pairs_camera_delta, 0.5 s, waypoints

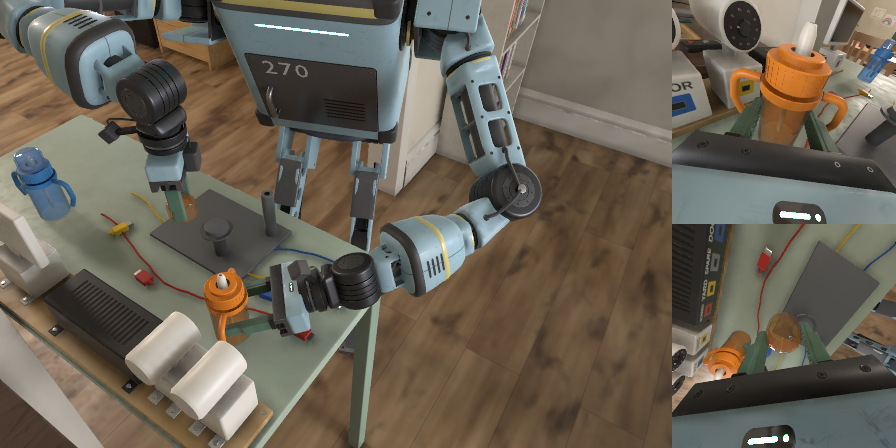R -257 -34 854, -2 71 70, -9 -70 71, 46. L -169 142 831, -97 25 4, -15 -69 71, 58. Base. Camera 739, 1 -72 -70

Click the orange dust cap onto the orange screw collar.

R: position x=+70 y=+56 z=-99 rotation rx=-0.3 ry=+0.0 rz=+0.0 grip=-6 | L: position x=+1 y=+0 z=+0 rotation rx=-0.5 ry=+0.0 rz=-0.6 grip=-5 | base forward=-1 left=+0 turn_left=+0.0
